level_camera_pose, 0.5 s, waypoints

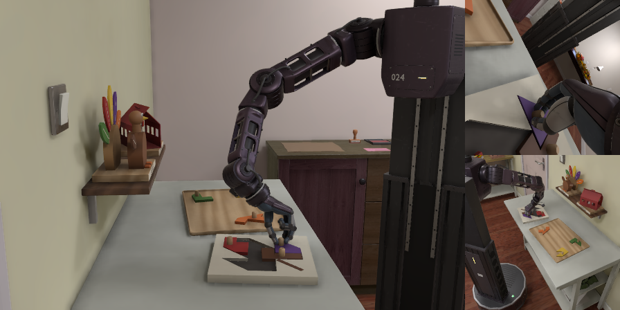R 123 452 1123, 11 96 -24, 95 -3 31, 10, tips 13 25 104, 20 48 105, 6 48 105, -8 34 53, -18 33 48. Base. Camera 489, 0 21 98, 100 0 0
R531613531511596476595497531010t500500500i500500500m500500500r500500500l500500500 B500500500

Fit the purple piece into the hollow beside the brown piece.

R531612531511596476595497531018t500496500i500505500m500505500
